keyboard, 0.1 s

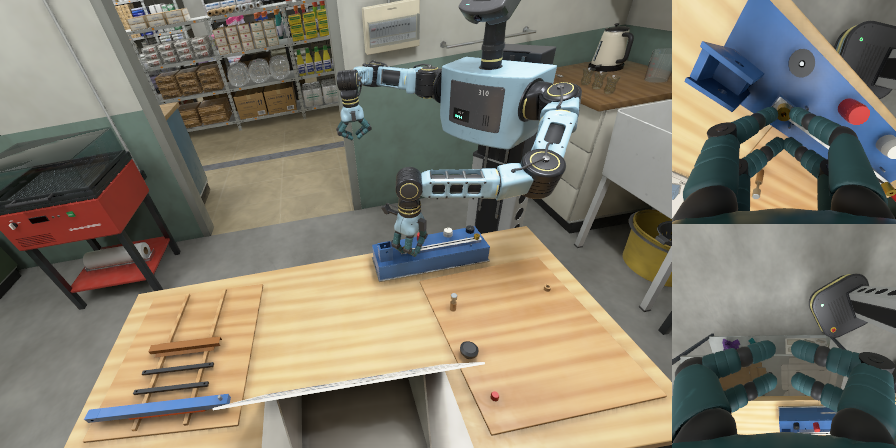R -2 536 1248, 0 100 0, 100 0 9, 13, tips 19 -15 109, 19 14 109, -19 15 109, -19 -15 109. L 121 676 744, 1 100 0, 71 -1 71, 11, tips 19 13 131, 19 -14 131, -19 -6 128, -19 7 128. Base. Camera 770, -9 60 80, 99 14 0

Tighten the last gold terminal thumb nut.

R> x1 L> d2 w2 q10 z4 thumb 0 2 0 index 0 -2 0 middle 0 -2 0 ring 0 2 0
